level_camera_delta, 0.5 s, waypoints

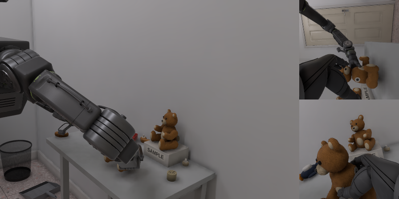R -67 484 1017, -56 43 71, 78 -2 63, 55, tips 12 7 104, 19 74 105, 3 74 105, -10 78 102, -23 71 92. L -185 448 1063, 82 56 9, -33 35 87, 81, tips 12 13 102, 17 -89 104, 3 -93 104, -11 -93 101, -24 -91 83. Base. Camera 562, 2 25 97, 100 -6 0

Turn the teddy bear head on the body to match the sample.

R504502496501502502485t505545485i498475497m501486498r499491500l501498500 L534473446547514475500t500500500i500497498m500500500r500500499l500500500 B500500500
